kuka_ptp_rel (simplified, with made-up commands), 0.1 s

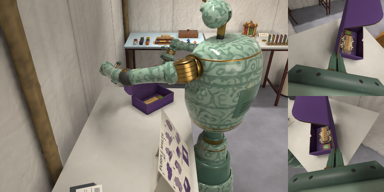R joints 69 16 -48 34 122 -100 -56, 610 -140 200, -3 67 -74, 100 4 0, 2. L joints 74 31 -77 45 143 -85 -60, 600 205 198, 3 -66 -75, -100 -5 0, 2. Torso joints 419. Base. Camera -644 1022 982, 68 -53 -51, -63 -78 -3

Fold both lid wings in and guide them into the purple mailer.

R: PTP_REL {A1 -3.09, A2 3.61, A3 -0.27, A4 9.09, A5 -2.31, A6 4.83, A7 5.68}
R: GRIP(0.0)
L: PTP_REL {A1 -0.77, A2 3.45, A3 -0.65, A4 7.10, A5 -3.33, A6 6.24, A7 3.79}
L: GRIP(0.0)
